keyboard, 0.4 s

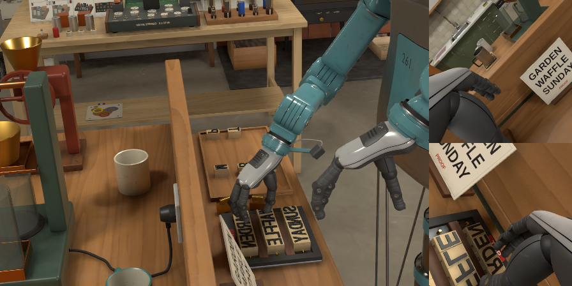R 49 785 1249, -2 100 1, -87 -1 -49, 41, tips 15 19 125, 21 75 126, 4 74 126. L 186 541 867, 0 100 0, 100 0 2, 96, tips 15 12 123, 21 -106 124, 4 -106 125. Base. Camera 853, -2 44 90, 100 5 0

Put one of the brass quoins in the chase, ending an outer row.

R> d25 f1 w79 q28 l1 x1 thumb 1 1 0
